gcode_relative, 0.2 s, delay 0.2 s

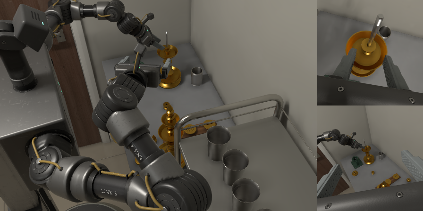R 392 -89 1433, 51 79 -35, 85 -53 5, 110. L 622 473 1017, 68 -4 -73, -6 -100 0, 50. Base. Camera 177 -844 2112, 20 64 -74, 93 -35 -5

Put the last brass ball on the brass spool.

T2 G91 G1 X-16.0 Y-15.0 Z10.1 A-0.3 B-1.0 C-0.8 S50.1
